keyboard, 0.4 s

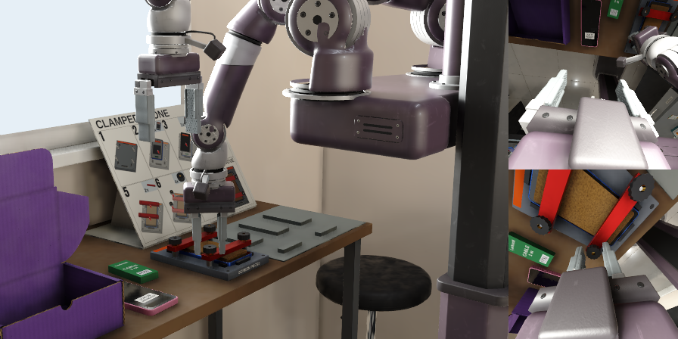R -83 446 1330, 0 100 0, 100 0 10, 35. L -135 194 1174, 0 100 0, 64 0 77, 94. Base. Camera 497, 0 22 98, 100 0 0

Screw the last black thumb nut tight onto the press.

R> d1 q49
